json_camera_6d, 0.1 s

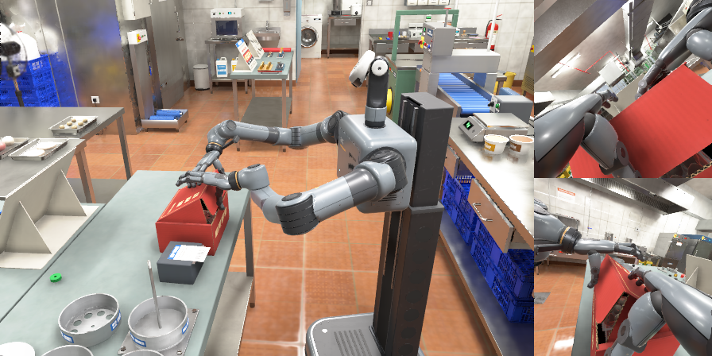R -196 27 1570, 24 97 -6, -61 10 -79, 96, tips 17 -36 108, 32 130 106, 6 132 107, -20 130 104. L -228 62 1453, -58 70 42, 80 57 16, 96, tips 17 37 106, 32 -130 106, 6 -131 108, -20 -130 104. Base. Camera 852, -2 -90 -43
{"right": {"position": [-0.196, 0.027, 1.570], "rotation": [0.759, -0.223, -0.611, -0.606, 0.098, -0.789], "gripper": 0.096, "thumb": [0.017, -0.036, 0.108], "index": [0.032, 0.130, 0.106], "middle": [0.006, 0.132, 0.107], "ring": [-0.020, 0.130, 0.104]}, "left": {"position": [-0.228, 0.062, 1.453], "rotation": [0.127, -0.429, 0.894, 0.803, 0.573, 0.161], "gripper": 0.096, "thumb": [0.017, 0.037, 0.106], "index": [0.032, -0.130, 0.106], "middle": [0.006, -0.131, 0.108], "ring": [-0.020, -0.130, 0.104]}, "base": [0.000, 0.000, 0.000]}

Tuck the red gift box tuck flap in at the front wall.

{"right": {"position": [-0.194, 0.032, 1.571], "rotation": [0.771, -0.203, -0.604, -0.600, 0.087, -0.795], "gripper": 0.096, "thumb": [0.017, -0.038, 0.106], "index": [0.032, 0.128, 0.107], "middle": [0.006, 0.130, 0.108], "ring": [-0.020, 0.131, 0.104]}, "left": {"position": [-0.242, 0.056, 1.452], "rotation": [0.126, -0.422, 0.898, 0.732, 0.651, 0.203], "gripper": 0.096, "thumb": [0.017, 0.037, 0.106], "index": [0.031, -0.129, 0.107], "middle": [0.006, -0.131, 0.107], "ring": [-0.021, -0.131, 0.104]}, "base": [0.000, 0.000, 0.000]}
